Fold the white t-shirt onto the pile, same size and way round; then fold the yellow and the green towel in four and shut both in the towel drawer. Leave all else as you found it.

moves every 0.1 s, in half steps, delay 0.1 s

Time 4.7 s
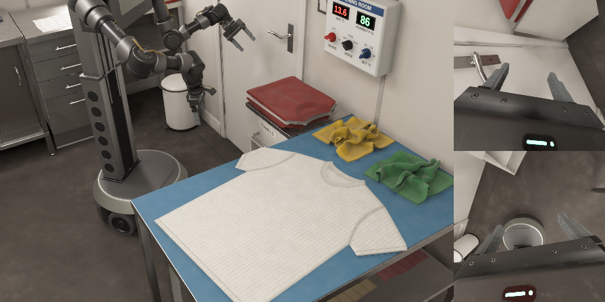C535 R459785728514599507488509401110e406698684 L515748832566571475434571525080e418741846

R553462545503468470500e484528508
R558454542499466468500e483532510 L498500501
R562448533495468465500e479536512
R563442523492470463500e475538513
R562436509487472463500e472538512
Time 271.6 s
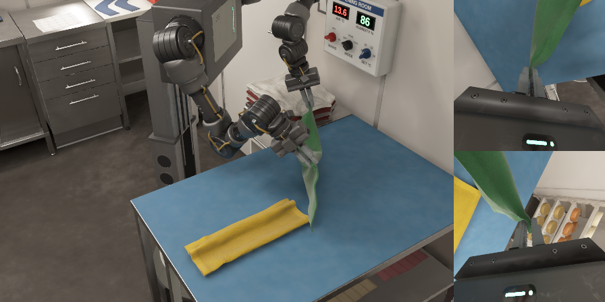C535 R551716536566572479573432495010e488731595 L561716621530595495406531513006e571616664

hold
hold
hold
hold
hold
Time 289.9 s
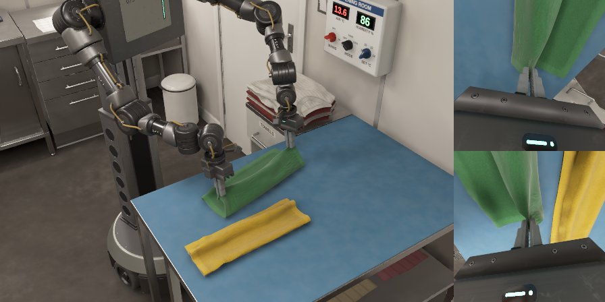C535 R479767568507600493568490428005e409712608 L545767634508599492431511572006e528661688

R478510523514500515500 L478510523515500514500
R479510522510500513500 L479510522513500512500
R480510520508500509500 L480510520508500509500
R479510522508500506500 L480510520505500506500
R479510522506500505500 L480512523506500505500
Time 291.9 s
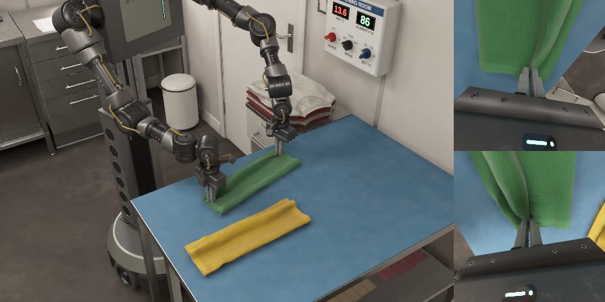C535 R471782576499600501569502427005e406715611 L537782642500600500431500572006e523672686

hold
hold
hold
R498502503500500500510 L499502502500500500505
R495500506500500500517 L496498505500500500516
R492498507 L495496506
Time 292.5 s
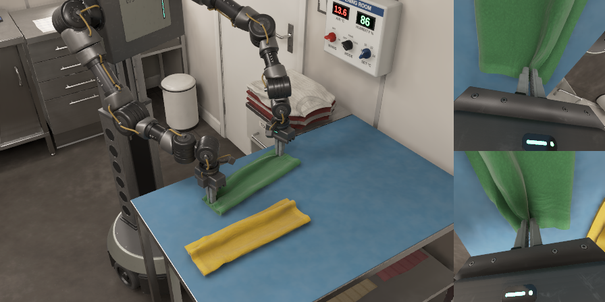C535 R471782577499600500569500427013e405716612 L537782643500600500431500572011e524672687

R494494505500500500513 L492496507500500500515
R492494507 L492496507
R493496510500500500511 L492494507498500499511
R494496508 L494494508
R495494506 L495494506
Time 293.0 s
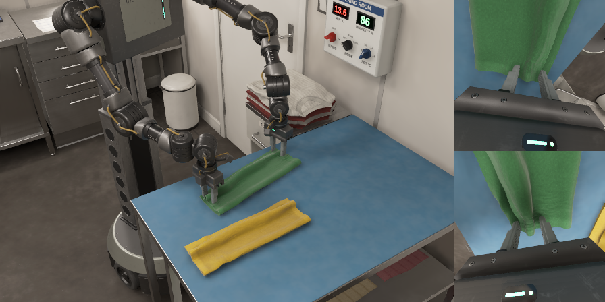C535 R469781578499600500569500427044e403718614 L535781644501600500431501572044e526670690

R496486505 L498486503e509484502
R496480502 L497478500
R498476499 L497476500
R500476500 L499476502
R502476501 L502476501
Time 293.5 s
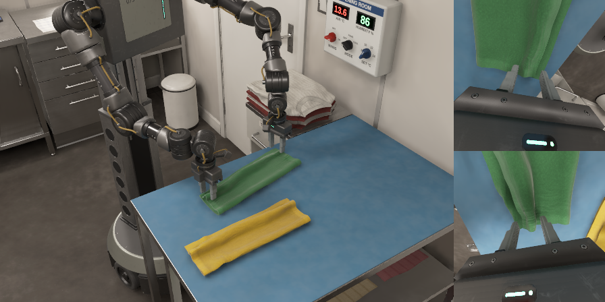C535 R469777579499600500569500427044e403719616 L535777645501600499431501572044e529666692

R499476502500500500497 L502478501502500501497
R500476500500500500497 L500478500
R500478500 L498476499500500500500
R501480498494498495500 L499476502497496498500
R501480498488498489500 L501478506495492496500
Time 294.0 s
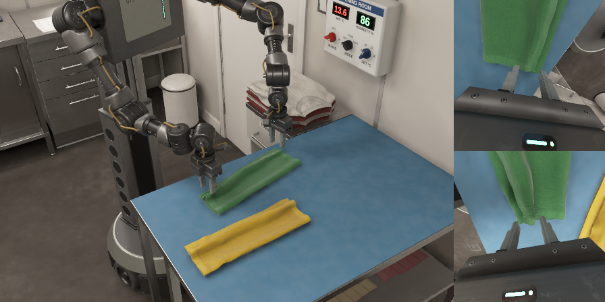C535 R469771579500600500569500427041e403719618 L535771645501600499431501572041e532661693

R497478498488498486500 L503478510494488498500
R494478498488498486500 L500476513494488498500
R491480498487496488500 L500478517494488495500
R490482500485496486500 L500478520494490495500
R488480499486498485500 L502478524495490496500
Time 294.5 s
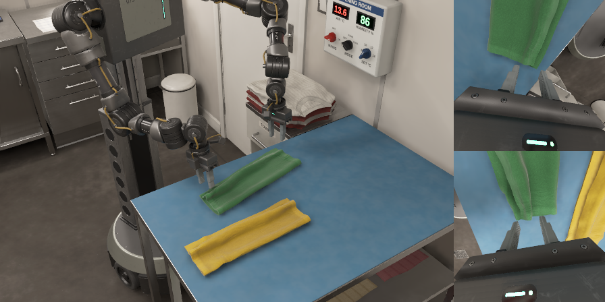C535 R468765578512599488570483430041e395724622 L535765648505600494424507564041e537658702

R486480499488498486500 L503478530495488496500
R483480500488498486500 L499478534495488496500e519480542
R480480500487496488500 L500478537492490497500e520478547
R478480499487496488500 L502478541492490497500e519482552
R476482499486498485500 L501478546495488496500e516488555
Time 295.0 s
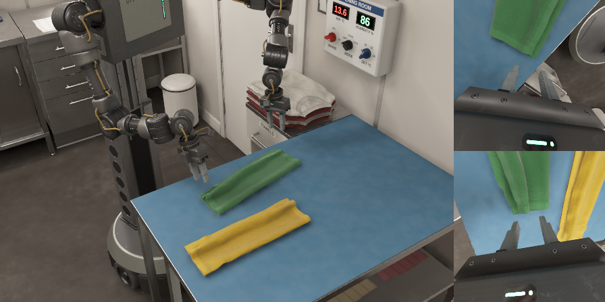C535 R463760578525594477568466435041e383727624 L535759657509599489418514556041e542653714

R473482500486498485500 L501478548495488496500e514490555
R470480500488498486500 L502480551495490496497e512488557
R470480500488496486500 L501480556495490496497
R469482502488496486500 L500480557495490496497
R469482502485498486500 L503478560494488495500
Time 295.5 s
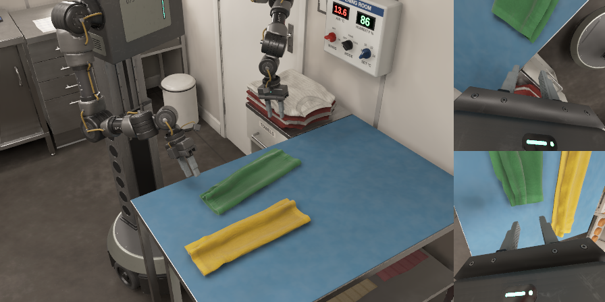C535 R456754578537586466564450442041e366729621 L536753670514598486414519547038e545650730

R469482502485498486497 L502480561494488495500
R467482500488496486500 L500480560495490496500
R468486503490496487500 L500482557497492498500
R476492502493498492500e448438406 L500488540497494498500
R484500498e476474469 L502496517
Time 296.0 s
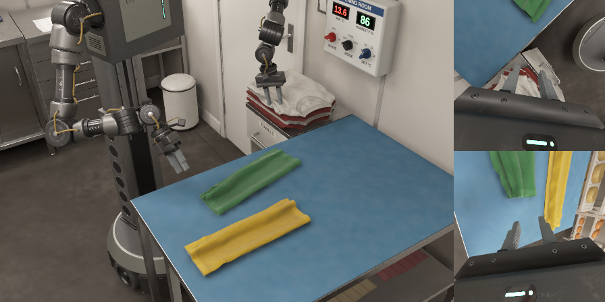C535 R447750579548577457559436450038e344714592 L536748686519597482411524538038e545648747

Re493500502
hold
hold
L498500499
hold
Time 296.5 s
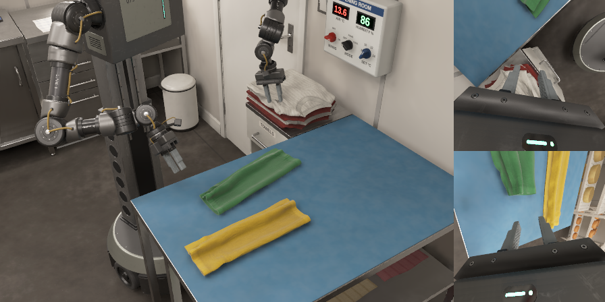C535 R447750579548577458558436450038e343714592 L536748687519596482410525537038e545648747

R500500500
hold
hold
B500500502
B502500510
B506500523
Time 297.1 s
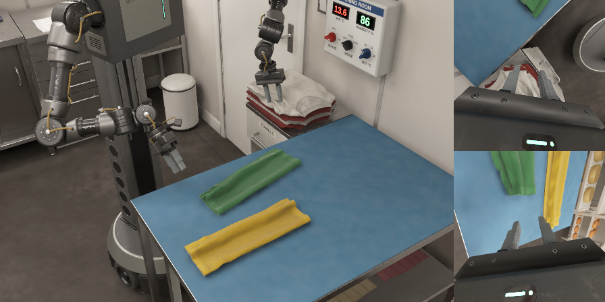C535 R447750579548577458558436450038e344714592 L536748687519596482410525537038e545648748

R503500500 B509500537
R507502501500500500500 L505502504 B512500548
R506500502 B514501558
L500500503499498501500 B516501565
L499500501 B517501570
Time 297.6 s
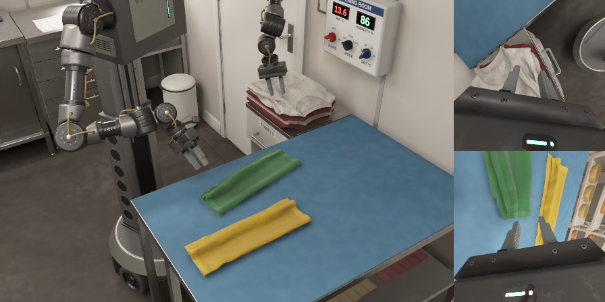C535 R469750585554577465565436460038e365714582 L541748705522596485406525523038e541648767

L499500501500500500500 B517501572
R500500500 B518501574
B518501572
B516501567
B514501560
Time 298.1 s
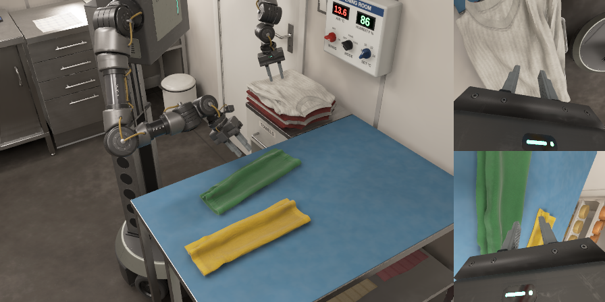C535 R509750607562577483574436481038e415714573 L542748743525597492403524493038e522648804

B512501551
L499498498 B510501538
R497500497 B507500527
B503500513
R497500497 L501498496 B499500507
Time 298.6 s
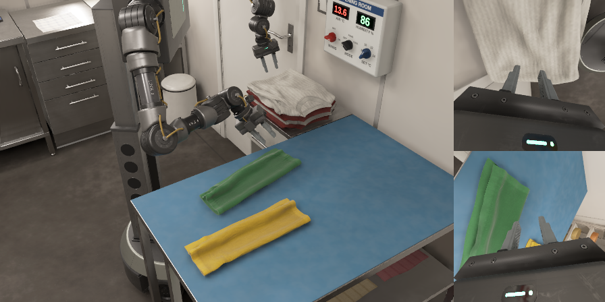C535 R526750622564577493576436492038e434714574 L538748761526597496405524479038e511648816

B495500513
B489500526
L495500506 B484500540
R497496505 B480499552
R499496504 B476499562
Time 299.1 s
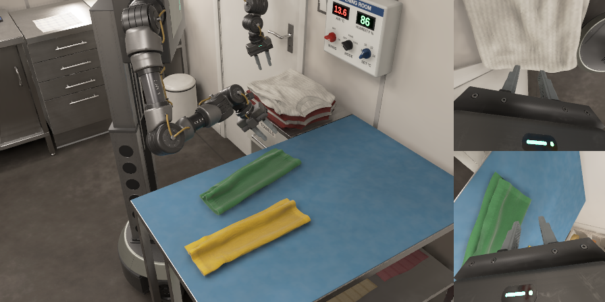C535 R528750633564577499577436500038e442714577 L526748773526597499408524470038e489648828

L496500503 B473499567
L496498499 B471498572
R498500498 B471498575
B470498574
R500500500 B471498571
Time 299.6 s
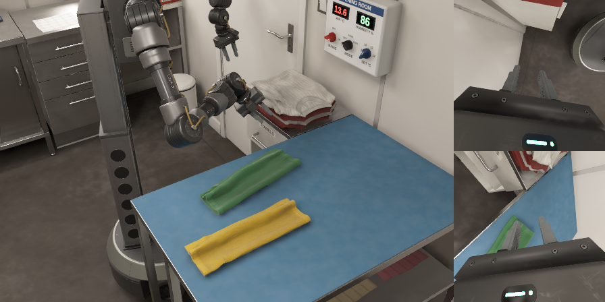C535 R524750666562577516574436520038e457714590 L485748801526597505419524446038e434648843

B473498567
B476499559
L502500498 B480499548
R503502497 B485499539
B490499528
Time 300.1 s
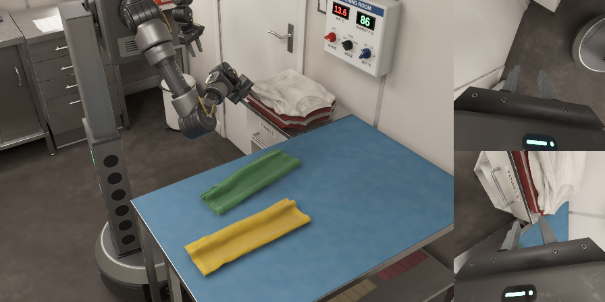C535 R513750692557577530567436536038e465714601 L445748814524596511433525430038e389648845

R502502499 L506500500 B495500513
R503502499
hold
L503500499
hold
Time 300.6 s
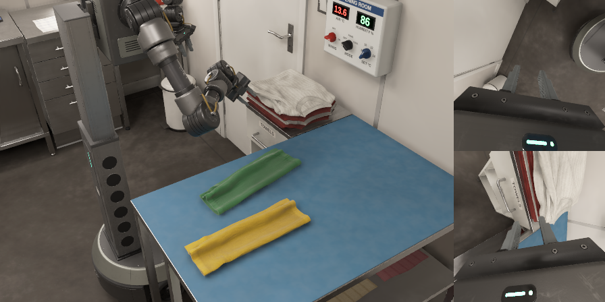C535 R512750696556577532566436539038e466714603 L440748816523597512436524427038e385648844

L498500499
hold
hold
hold
R501526504503500499500e529482494
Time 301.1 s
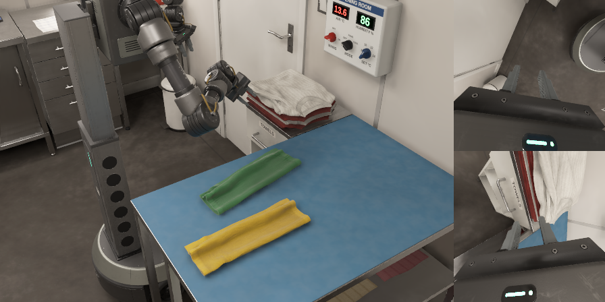C535 R512750696556577532566436539038e466714602 L440748816523597512436524427038e385648844

R499554508503500497500e541474496
R502566507502500494500
R502566507502500494497
R500564506504500495500
R498560508504500495500
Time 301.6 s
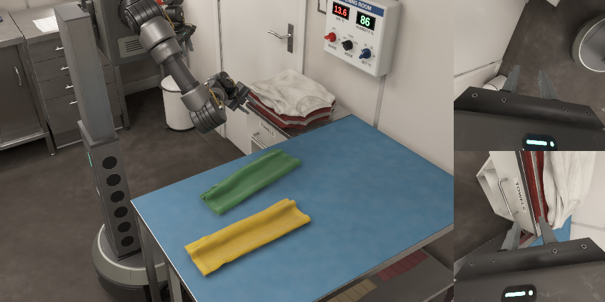C535 R512764698558574533564433537037e471712604 L440748816523597512436524427038e385648844

R498554508504500495500
R498552508
R498546506501500496500
R498540506504500495500
R498534506504500495497
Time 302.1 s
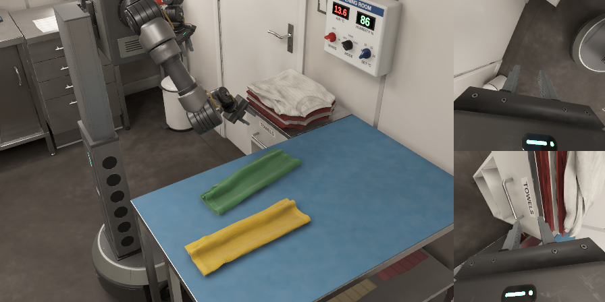C535 R512778700561571535561429536035e467716609 L440748816523597512436524427038e385648844

R498530506
R496528505501500498500
R497526503501500496500
R497524503
R497520503503500497500
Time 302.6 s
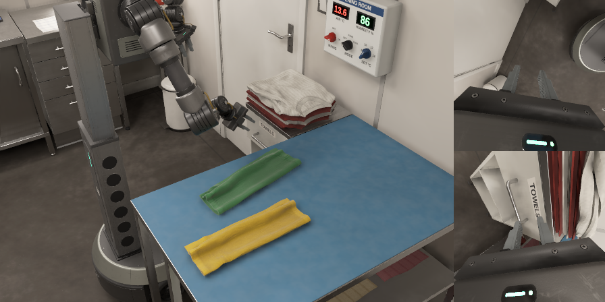C535 R511786701564568537559426534032e465719613 L440748816523597512436524427038e385648844

R495520503
R495520503501498498500
R497518503501498498500
R499516504503500497497
R499516502503500497497
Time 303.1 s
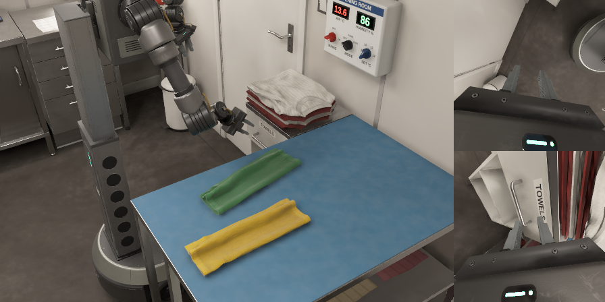C535 R511791702565566538557425534032e462720616 L440748816523597512436524427038e385648844

R500518500
R502518501501500498500
R503518503
R507518504
R511518506
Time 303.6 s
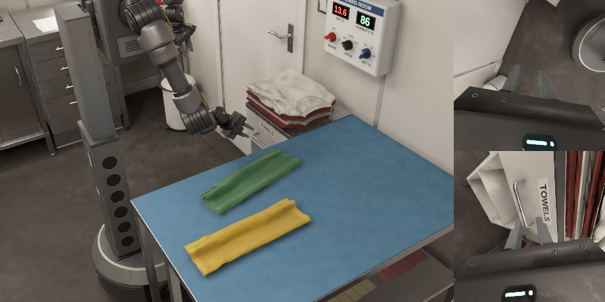C535 R511795702566564539555423532029e461722618 L440748816523597512436524427038e385648844

R514516509
R517516512
R522516511
R522516511
R523514514
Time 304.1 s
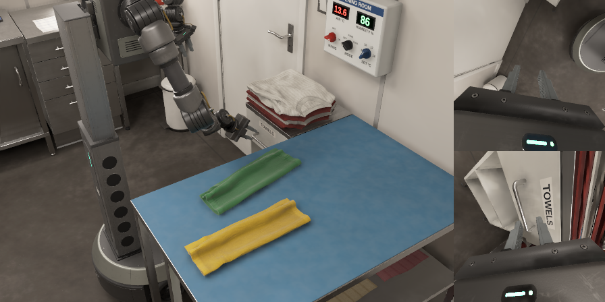C535 R515800705566564539555423532029e461722623 L440748816523597512436524427038e385648844

R525512514
R516510509
R505504504
hold
hold
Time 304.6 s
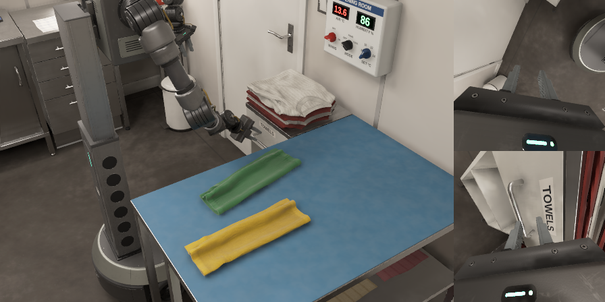C535 R520803708566564539555423532029e463723628 L440748816523597512436524427038e385648844

hold
R500510500
R500520500
R500522500
R498520499
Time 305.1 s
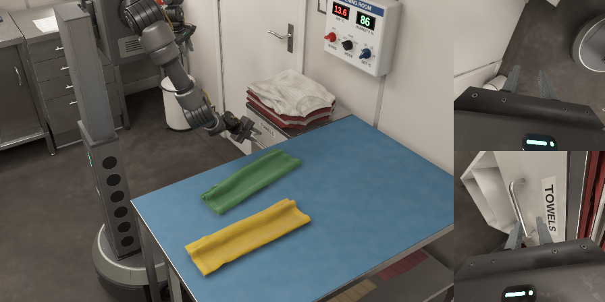C535 R520805707566564539555423533029e462723630 L440748816523597512436524427038e385648844

R498520499
R500520500
R500518500
R500518500
R502516501
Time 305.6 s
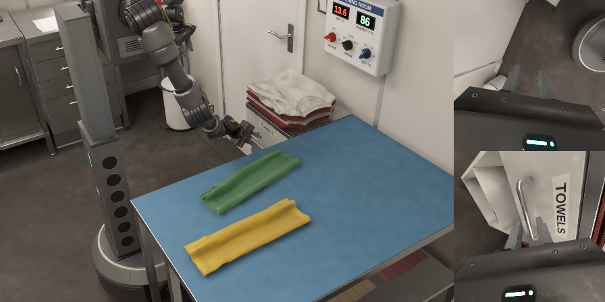C535 R520811707566564539555423533029e460724635 L440748816523597512436524427038e385648844

R503514503
R507514504
R511514506
R516514509
R518514510
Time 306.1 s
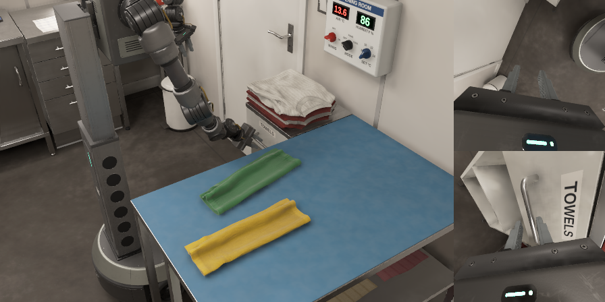C535 R521814708566564539555423532029e459724640 L440748816523597512436524427038e385648844

R517512512
R518510510
R511506506
hold
hold
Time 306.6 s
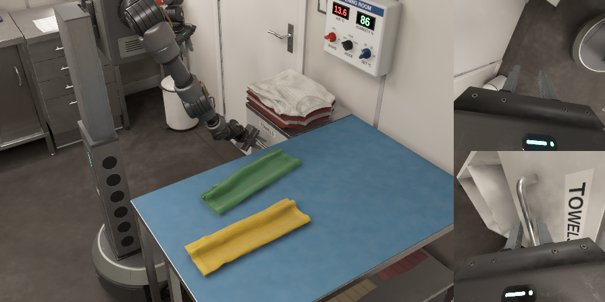C535 R525817711566564539555423532029e460724649 L440748816523597512436524427038e385648844

R500498500500502500484
R500500500
hold
hold
R499502497499498502487
